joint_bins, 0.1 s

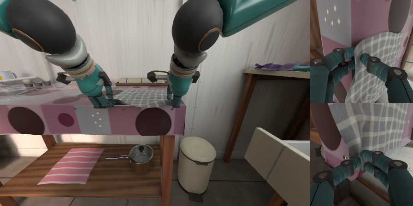R joints 122 49 -103 123 41 -78 115, 541 -64 824, 70 -1 -71, 71 1 70, 1, tips 0 -9 146, 12 7 147, -12 10 147. L joints 119 68 -107 132 -147 69 109, 540 162 824, 70 -2 -71, 71 -2 70, 3, tips 0 6 146, 12 -16 146, -12 -11 147. Torso joints 375. Base. Head 0 20. Camera 187 0 938, 94 0 -34, 0 -100 0

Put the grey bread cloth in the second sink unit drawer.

127 128 128 128 127 128 128 0 128 129 128 128 127 128 128 127 128 127 128 128 128 127 128 128 0 128 128 128 128 128 128 128 129 128 128 128 128 128 128 128
